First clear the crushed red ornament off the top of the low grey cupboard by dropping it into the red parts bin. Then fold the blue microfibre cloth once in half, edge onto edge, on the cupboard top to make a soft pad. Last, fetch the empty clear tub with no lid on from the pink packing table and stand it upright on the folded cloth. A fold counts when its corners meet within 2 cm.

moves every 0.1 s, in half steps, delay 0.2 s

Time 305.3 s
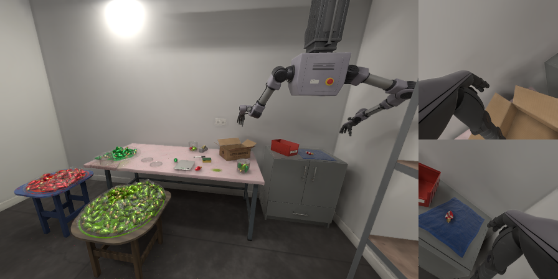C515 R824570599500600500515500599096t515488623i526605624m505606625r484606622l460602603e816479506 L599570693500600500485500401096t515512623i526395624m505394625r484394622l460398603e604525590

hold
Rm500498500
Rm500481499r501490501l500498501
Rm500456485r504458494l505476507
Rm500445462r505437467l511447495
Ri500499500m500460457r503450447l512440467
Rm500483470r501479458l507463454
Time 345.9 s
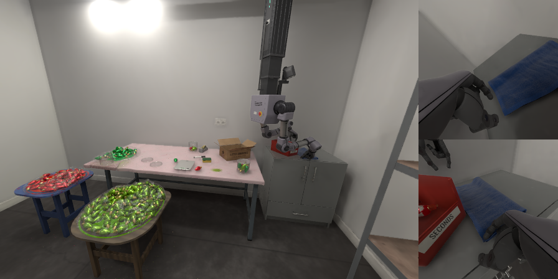C515 R748641619453580538583525550018t515524624i522569625m505543574r489540566l473537559e670599578 L761616700500600500401500515019t515477624i522430626m505457574r489460566l473463560e669592674

R498458498498500498500
R502436492499498487500
R501426486500498480500i500499500
R502426480500498473500
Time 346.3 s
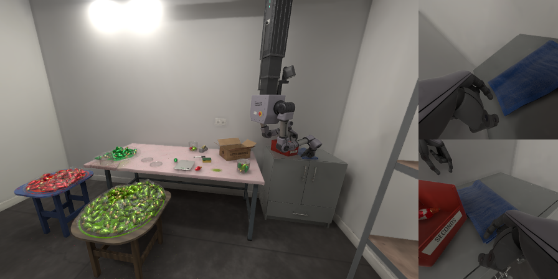C515 R748635619455581538584524550019t515524624i523570626m505543574r489540566l473537559e670599579 L761616700500600500401500515019t515477624i522430626m505457574r489460566l473463560e669592674

R503434478500496471500
R502444482500496473500
R501456484499496477500
R500474492501498486500
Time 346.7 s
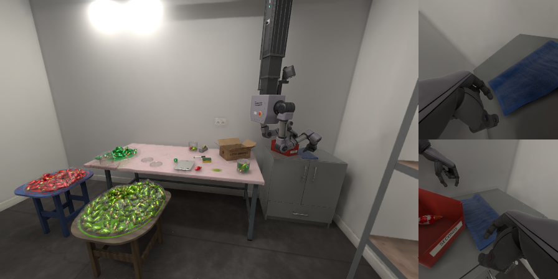C515 R749619614473589536586505552018t515524624i522570626m505543574r489540566l473537559e665600577 L761616700500600500401500515019t515477624i522430626m505457574r489460566l473463560e669592674

hold
hold
hold
R508500481492506498500 L500486500
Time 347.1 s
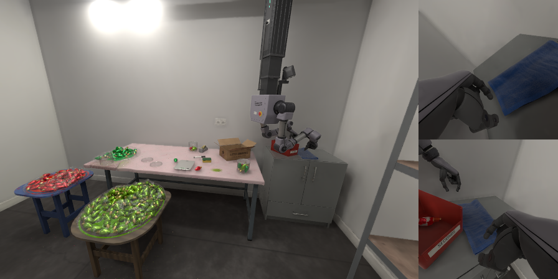C515 R749616613478591536585500552018t515524624i522570626m505543574r489540566l473537559e664600576 L761616700500600500401500515019t515477624i522430626m505457574r489460566l473463560e669592674

R515500460485512495500 L500470500
R521498443479518491500 L502456500
R522500435475520490500 L502448500
R524500428474522490500 L500444500
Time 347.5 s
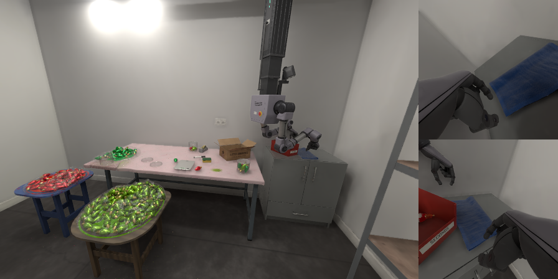C515 R751616608482593531588501547018t515524624i522570626m505543574r489540566l473537559e664600575 L761612700500600500401500515019t515477624i522430626m505457574r489460566l473463560e670592674

R526500428472522488500 L500442500
R525500432474522488500 L500446498
R524500436475522490500 L502448500
R520500445477518493500 L502456500
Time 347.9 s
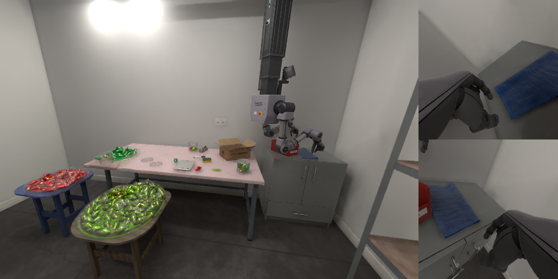C515 R757616590495599512595501530018t515524624i522570626m505543574r489540566l473537559e664600570 L761598700500600500401500515019t515477624i522430626m505457574r489460566l473463560e676589675

R516498454481514492500 L500462500
R510500474489508495500 L500478500
hold
hold
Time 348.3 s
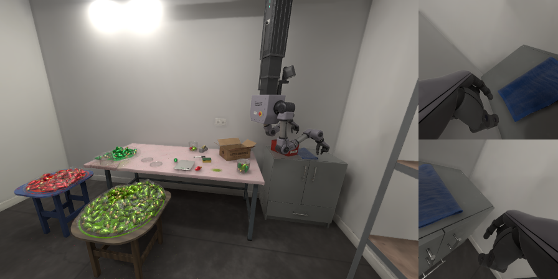C515 R761616581500600501598500520018t515524624i522570626m505543574r489540566l473537559e664600568 L761591700500600500401500515019t515477624i522430626m505457574r489460566l473463560e679587675

hold
Ri500501500
Rt500493502i501510500m500501505r500500502
Rt499473501i503527498m500513524r500503516l500499507
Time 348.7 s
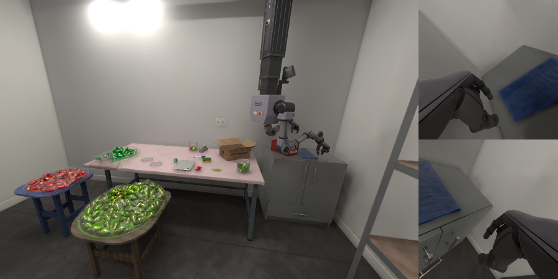C515 R761616580500600500598500520018t515524624i522570626m505543574r489540566l473537559e664600568 L761591700500600500401500515019t515477624i522430626m505457574r489460566l473463560e679586675

Rt500453492i505550486m500548539r498527542l499507529
Rt501454486i505546483m500573529r494571542l492542544
Rt501465482i504533482m500569507r493586517l483583518
Ri502515489r495558496l484575495
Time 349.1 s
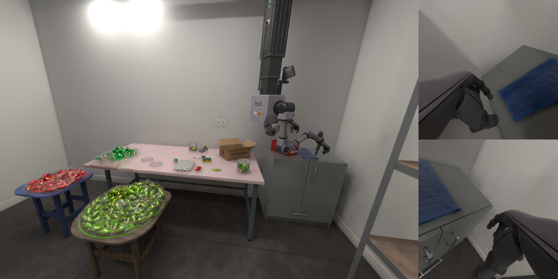C515 R761616580500600500598500520088t515488623i526609619m505572610r488552599l473539580e664600568 L761591700500600500401500515019t515477624i522430626m505457574r489460566l473463560e679586675

Rm500520491r498523491l491542480
Rt499488490m500510495r499511494
Rl499505493
hold
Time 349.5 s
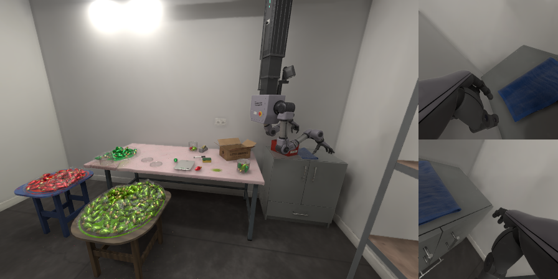C515 R761616580500600500598500520096t515464609i529632605m505630607r482626606l456621587e664600568 L761591700500600500401500515019t515477624i522430626m505457574r489460566l473463560e679586675

B500499499
B499497497
B497495492
B495491488
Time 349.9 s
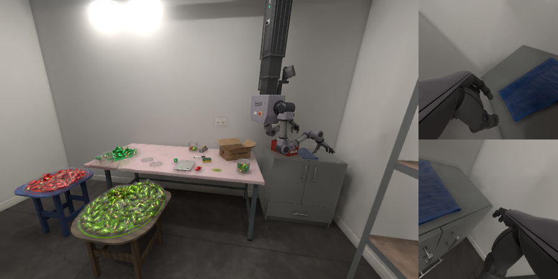C515 R761616580500600500598500520096t515462607i529632604m505634605r481633602l456623585e664600568 L762591700500600500401500515019t515477624i522430626m505457574r489460566l473463560e679586675

B494488483
B492485479
B490482474
B489479470
